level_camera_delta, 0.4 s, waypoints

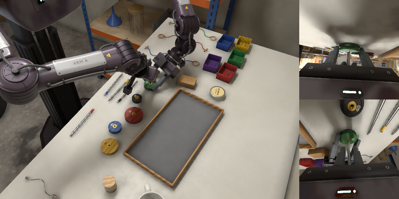R -3 712 711, 25 82 51, -89 0 45, 20. L 1 752 716, -66 60 -44, 56 0 -83, 54. Camera 1571, 0 77 64, 100 0 0

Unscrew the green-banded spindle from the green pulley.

R497499504500604500500 L500500501500500500490
